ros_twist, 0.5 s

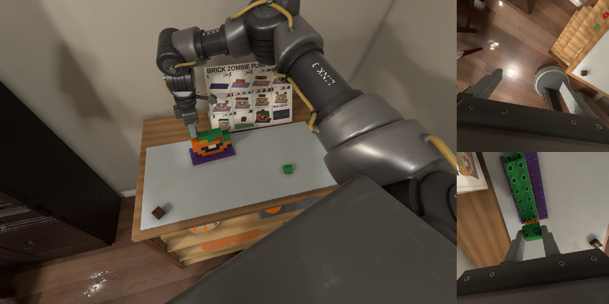R 604 -164 159, -1 0 -100, -98 21 1, 31. L 495 406 375, 0 0 -100, 0 -100 0, 110. Base. Head -30 50. Camera 117 -37 614, 56 -32 -77, -50 -87 0

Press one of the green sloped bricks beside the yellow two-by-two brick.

right_twist: {linear: {x: 0.000, y: 0.001, z: -0.010}, angular: {x: 0.00, y: -0.01, z: 0.01}}
right_gripper: {position: 0.000}
left_twist: {linear: {x: 0.000, y: 0.000, z: 0.000}, angular: {x: 0.00, y: 0.00, z: 0.00}}
left_gripper: {position: 0.110}
cmd_vel: {linear: {x: 0.000, y: 0.000}, angular: {z: 0.000}}
head: {pan: 0.00, tilt: 0.00}
